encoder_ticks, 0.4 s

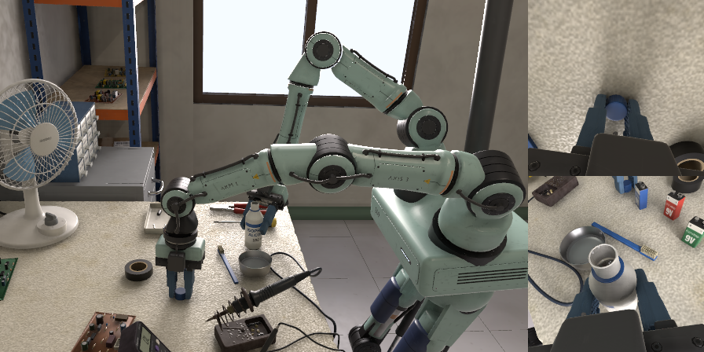R joints 4 42 -14 121 -81 -45 7, 406 -88 58, 41 71 -57, 87 -50 0, 43. L joints -8 75 -10 37 -11 65 89, 580 119 17, 1 0 -100, 98 -17 0, 25. Torso joints 333. Camera 528 1019 686, -11 -91 -40, -99 10 5
2094,2531,1892,3425,1132,1540,2130,43,1960,2905,1929,2466,1918,2792,3060,25,333

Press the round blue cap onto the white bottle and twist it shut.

2094,2532,1892,3424,1132,1542,2131,33,1906,2793,1920,2573,1917,2810,3094,0,333
